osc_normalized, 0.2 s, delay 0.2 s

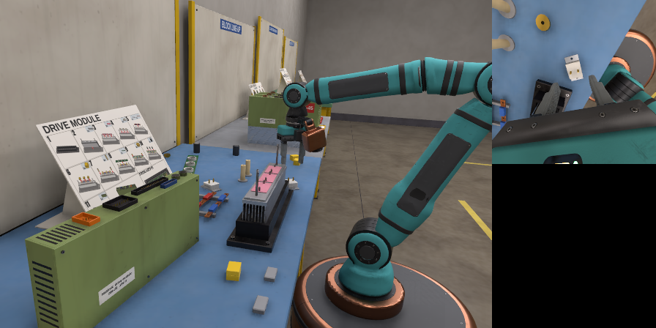R 342 -78 98, 1 0 -100, -87 -50 -1, 56. Camera 297 1130 433, 16 -95 -28, -98 -18 4

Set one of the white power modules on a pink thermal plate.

[-0.003, 0.000, -0.007, 0.000, 0.000, 0.000, -0.01]
